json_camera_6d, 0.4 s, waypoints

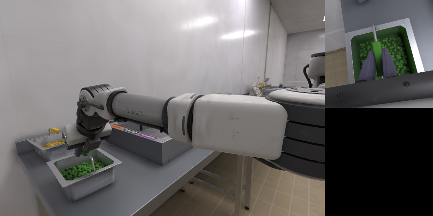R -244 131 502, -45 67 59, 70 -14 70, 14. Base. Camera 312, -2 -98 -17
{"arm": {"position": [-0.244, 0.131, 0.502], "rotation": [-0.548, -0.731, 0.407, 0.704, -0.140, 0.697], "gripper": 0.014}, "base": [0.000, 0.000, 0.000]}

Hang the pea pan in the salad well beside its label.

{"arm": {"position": [-0.232, 0.061, 0.505], "rotation": [-0.525, -0.737, 0.425, 0.733, -0.139, 0.666], "gripper": 0.000}, "base": [0.000, 0.000, 0.000]}
